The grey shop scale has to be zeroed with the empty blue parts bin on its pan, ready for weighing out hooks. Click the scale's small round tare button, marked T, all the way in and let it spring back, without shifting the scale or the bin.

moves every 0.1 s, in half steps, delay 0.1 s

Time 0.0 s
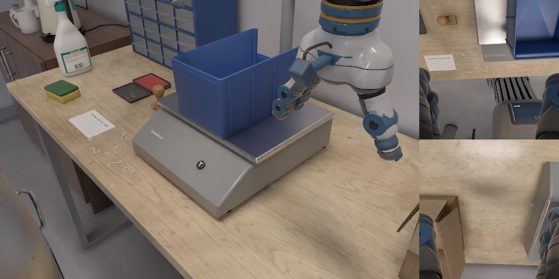C534 R537557350500600500435500576115t500428616i515570617m485570617e490462304 L474536438500600500565500424115t500572616i515429617m485429617e410459400

hold
Rt500505503i500497501m500497501
Rt500527508i499485506m500485506
Rt500552506i498468508m500468508
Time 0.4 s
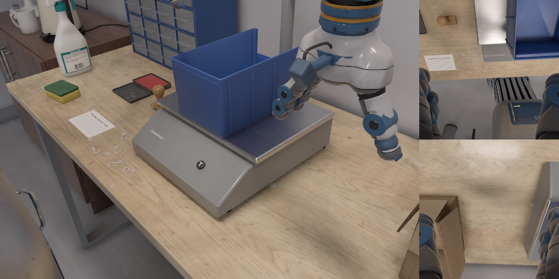C534 R537557350500600500435500576115t500430617i515569618m485569618e490462304 L474536438500600500565500424115t500572616i515429617m485429617e410459400

Rt500571493i497459506m500459506
Rt500562485
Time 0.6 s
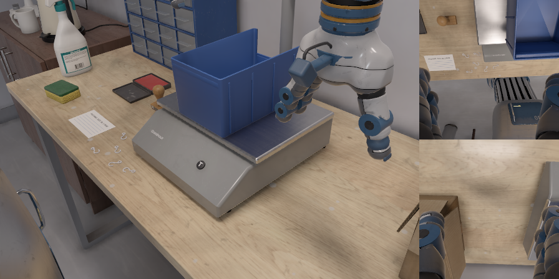C534 R537557350500600500435500576076t500456624i514556623m485555623e490462304 L474536438500600500565500424115t500572616i515429617m485429617e410459400

hold
hold
